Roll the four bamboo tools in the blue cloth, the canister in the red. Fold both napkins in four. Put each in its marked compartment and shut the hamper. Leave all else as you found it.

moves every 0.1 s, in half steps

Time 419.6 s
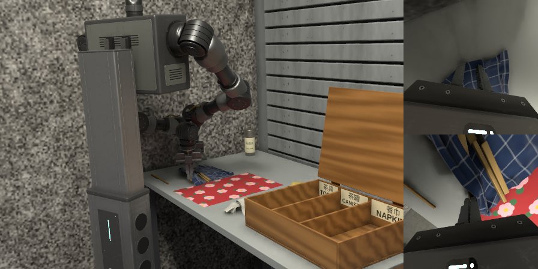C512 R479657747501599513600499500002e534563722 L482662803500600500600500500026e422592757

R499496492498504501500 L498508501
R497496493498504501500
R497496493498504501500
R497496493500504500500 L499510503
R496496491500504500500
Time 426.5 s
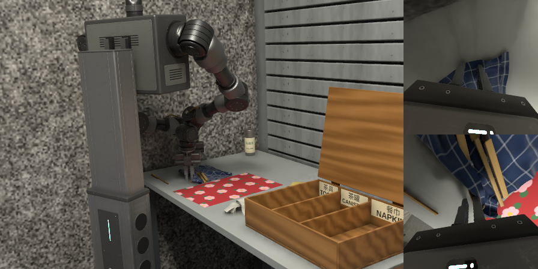C512 R478659750500599511600500494012e532565722 L483662803500600500600500500026e422591757

R496486502
R495482502
R493480503
R490480502
R487482501
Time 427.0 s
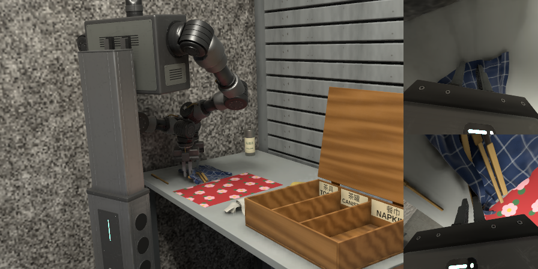C512 R476654750500599512600500494012e532563724 L483662803500600500600500500026e422591757

R492488501
R496494502
hold
hold
hold
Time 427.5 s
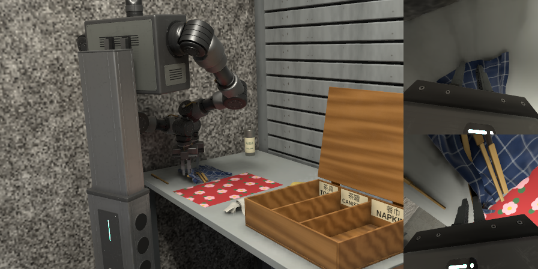C512 R476653750500599511600500494012e531563724 L483662803500600500600500500026e422591757

hold
hold
hold
hold
hold
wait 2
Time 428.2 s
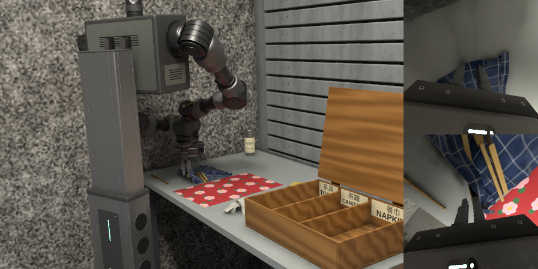C512 R476653750500599511600500494012e531563724 L483662803500600500600500500026e422591757

hold
hold
hold
hold
hold
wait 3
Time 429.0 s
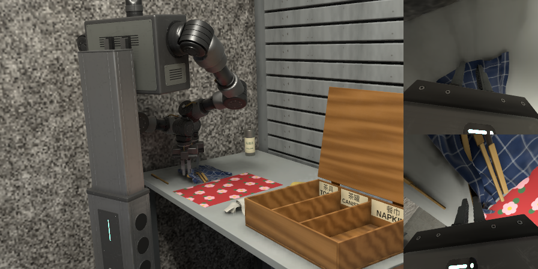C512 R476653750500599511600500494012e531563724 L483662803500600500600500500026e422591757

hold
hold
hold
hold
hold
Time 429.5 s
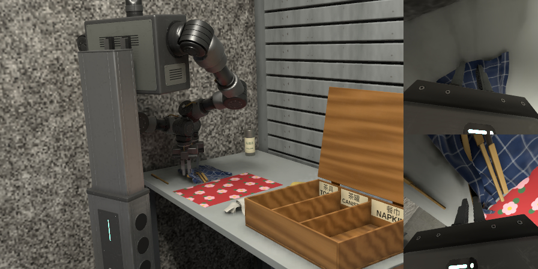C512 R476653750500599511600500494012e531563724 L483662803500600500600500500026e422591757

hold
hold
hold
hold
hold
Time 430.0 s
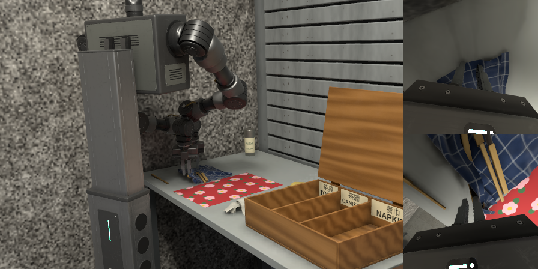C512 R476653750500599511600500494012e531563724 L483662803500600500600500500026e422591757

hold
hold
hold
hold
hold
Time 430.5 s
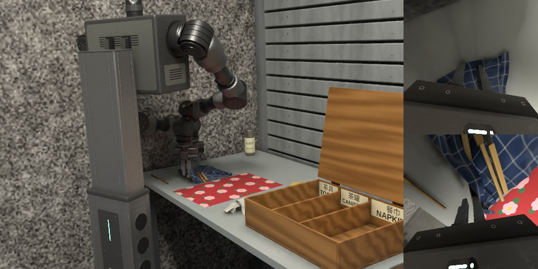C512 R476653750500599511600500494012e531563724 L483662803500600500600500500026e422591757

hold
hold
hold
hold
hold
hold
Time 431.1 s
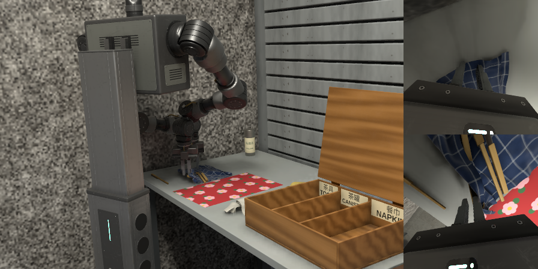C512 R476653750500599511600500494012e531563724 L483662803500600500600500500026e422591757

hold
hold
hold
R486486508497498499540
R476474515496494500540
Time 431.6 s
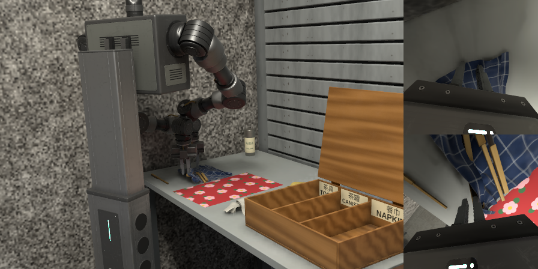C512 R474651751500599511600500495012e530563725 L483662803500600500600500500026e422591757

R480466524496488500540e478472534
R493464529496486500540
R502464534494486501540
R505468531494488501540
R505480522497492499500
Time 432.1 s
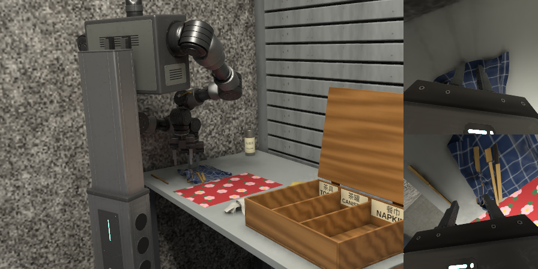C512 R472643757499600507600500506058e527555733 L483662803500600500600500500026e422592757

hold
hold
hold
hold
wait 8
R508502483503494501470 L496496502500500500504
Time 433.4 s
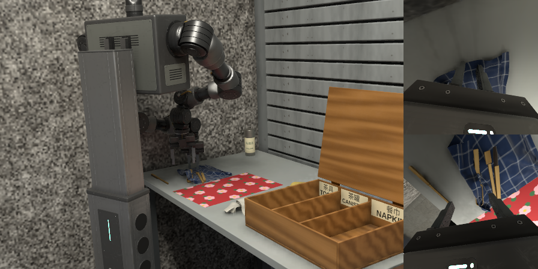C512 R473642758500600507600500507080e526554733 L483661803500600500600500500026e422592757

R514504463507488501500 L496482502
R518504452510486502500 L498460501
R517502451510486502500 L497448497502498499500
R517504451510486502500 L490456491500490500500
R515504456509486500500 L481474487500482500500
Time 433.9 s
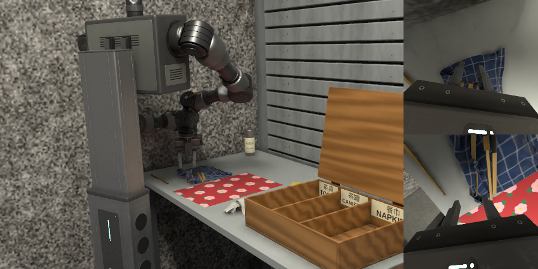C512 R477643747497599514598500519050e537557726 L481653802500600500600500503030e419593756

R509504472 L478486486500480500500
L478494486500480500500
R500500500500498500500 L480498485498480501500
L480498485498480501500
L480496485500480500500
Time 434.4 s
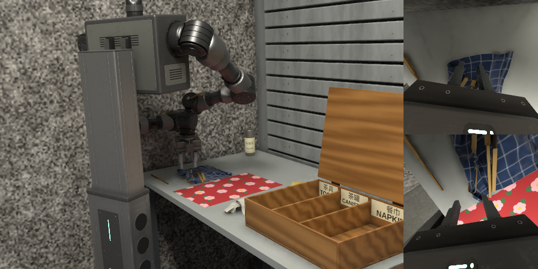C512 R478643744496599516597500523050e539558723 L476650799500600500598500521030e413595753

L479496483500480500500
L479496483500478500500
L478498486500480500500
L481498487500482500500
L484498488500484500500
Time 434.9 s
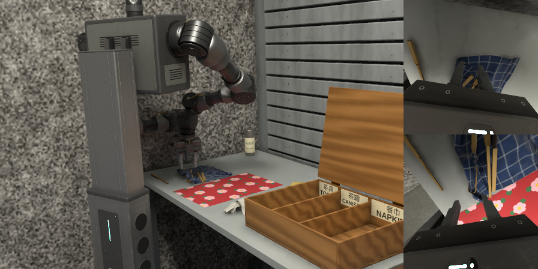C512 R478643744496599516597500523050e539558723 L470649794501600500592499540030e407597750

L487498490500488500500
L490498493501492502500
hold
L499500498498498501500
hold
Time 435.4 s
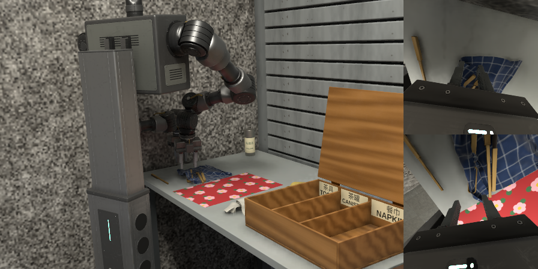C512 R478643744496599516597500523050e539558723 L469649793500600500590500544030e405597750

L500500500500500500500
L500500500
hold
hold
R502504499498498501480 L498502496
R506508499497494499500 L497506493
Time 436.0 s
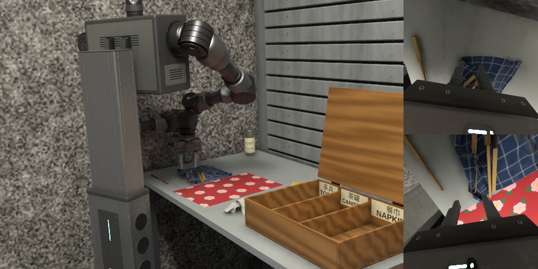C512 R478643744496599516597500524049e540558723 L469649793500600500590500544030e405597750

R508512499496490500500 L494510487
R508514499495488498500e502494504 L493514485
R510514498495488498500e500494504 L493514484
R508514499495488498500 L493514484
R510514498495486498500 L493514485
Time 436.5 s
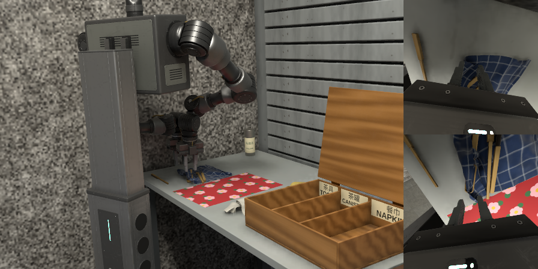C512 R481647743496599511594500533030e540557723 L467652789500600500590500544030e403598747

R510516498495486498500 L493514485
R510518498495486498500 L493516485
R510520498495488498500 L495518489
R506528499496492500500 L497520493
R504536498497496499500 L498520495
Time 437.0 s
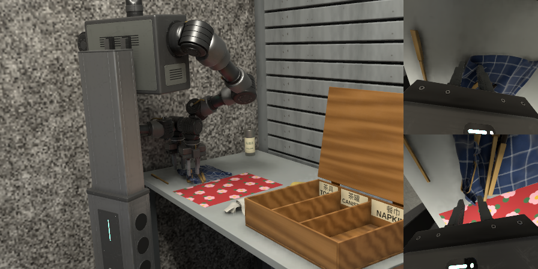C512 R483651743497600506590500543030e539558723 L466656786500600500590500544030e401598744

R501538497 L499520498
R502532499 L500518500
R500524500 L500514500
R500516500 L499510498
R500508500
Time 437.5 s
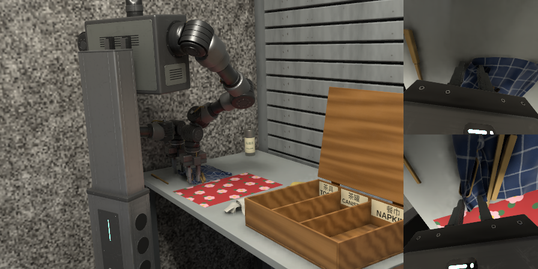C512 R483660743497600505590500544030e537562721 L465661786500600500590500545030e402599743

hold
hold
hold
hold
hold
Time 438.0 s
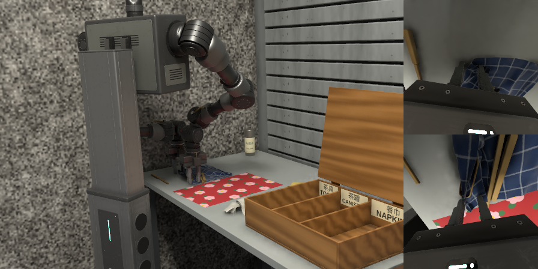C512 R483660743497600505590500544030e537562721 L465661786500600500590500544030e402599743

R499500498
hold
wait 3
R497498499500500500490
R497498499500500500490
R495500498500500500490
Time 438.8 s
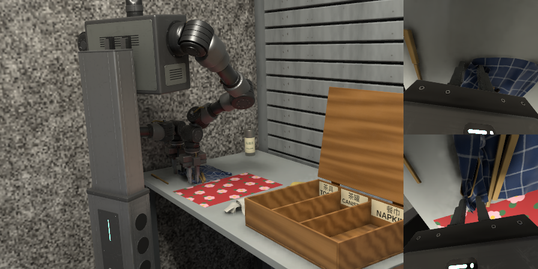C512 R483660743497600505590500544023e537563721 L466661786500600500590500544030e402598743

R495500498500500500476
R495500498
R497500497
hold
hold
hold
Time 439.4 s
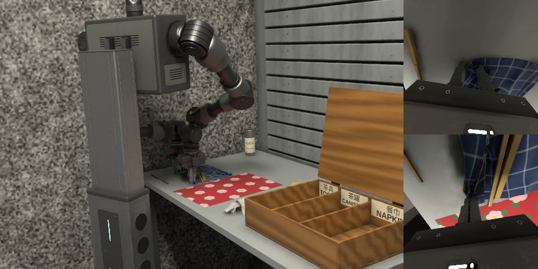C512 R482660742497600505590500544002e537563721 L465661786500600500590500544030e402598743

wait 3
L500502500
L500504500
L500504500
L500506500
hold
hold
L498504501498500501470
L500504500
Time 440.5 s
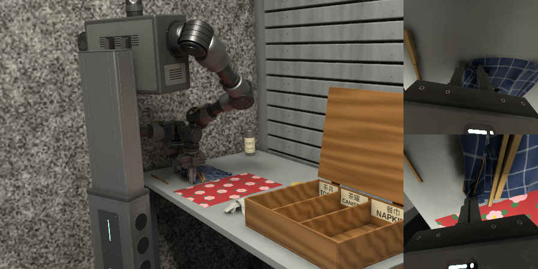C512 R482660742497600506590500544002e537563721 L466661786501600500590499544022e403598742

L501504502
L501504502
L501504502
hold
L503504501
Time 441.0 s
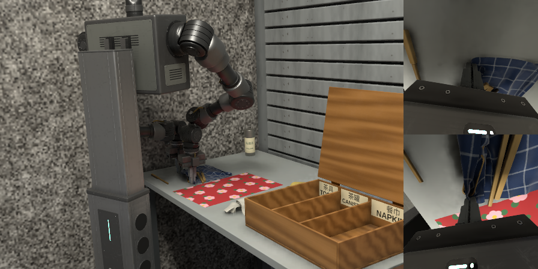C512 R482660742497600506590500544002e537563721 L466661786500600500590500544002e404598743

hold
L503504503
L503504503
hold
L501504502
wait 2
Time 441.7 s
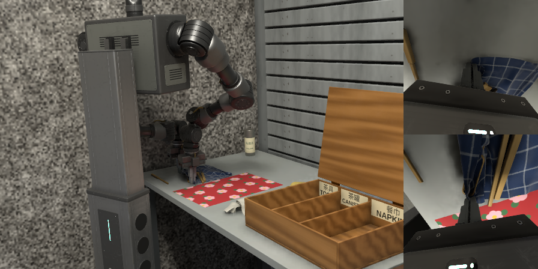C512 R482660742497600506590500544002e537563721 L467661787500600500590500544002e405598743

hold
R501498502 L500502500
R499494503 L498496501
R499492503 L499492503
R499490503 L499490503
R499490503e501490508 L498488501
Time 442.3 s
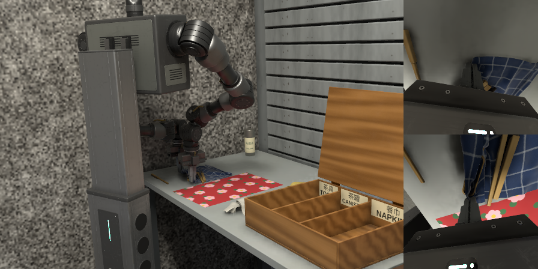C512 R482658742497600505590500544002e537562721 L467660787500600500590500544002e404598744

R499490503 L496488502
R499490503 L497488503
R497492503 L497488503
R498492505 L497490503
R498490505 L495490504
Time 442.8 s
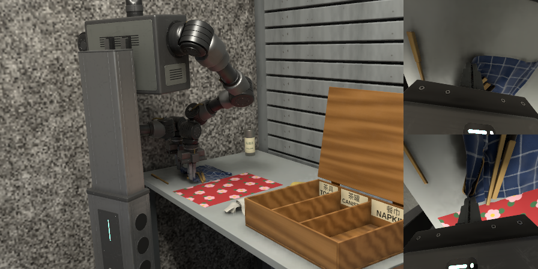C512 R481656743497600506590500544002e537561723 L466657788500600500590500544002e403598745

R497490503 L495490504
R497492503 L495490504
R497492503 L495490504
R498490505 L495490504
R498490505 L495488504
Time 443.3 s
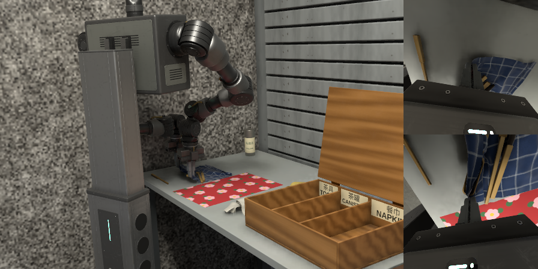C512 R481653745497600505590500544002e537559724 L465654789500600500590500544002e402598746

R498490505 L495488504
R498492505 L497490503
R498492505 L495490504
R500490504 L495490504
R498490505 L495490504
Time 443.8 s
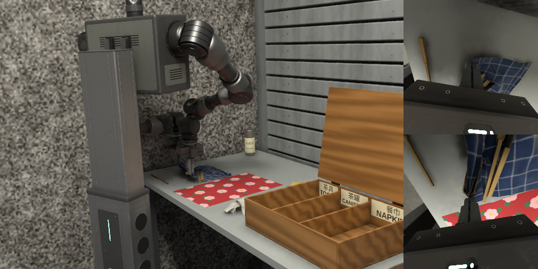C512 R480651746497600506590500544002e536558725 L464651790500600500590500544002e401598747

R498490505 L495490504
R498490505 L495490504
R498490505 L494490505
R498490505 L495490504
R497490503 L495490504
